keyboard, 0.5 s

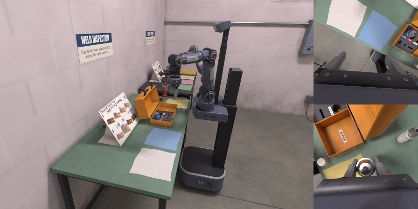R 99 614 1839, -24 91 -34, -83 0 56, 44. L 115 402 1078, 0 100 0, -13 0 99, 110. Base. Camera 804, 1 40 92, 100 -2 0

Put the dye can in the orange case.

R> d38 r9 s75 e11 x5
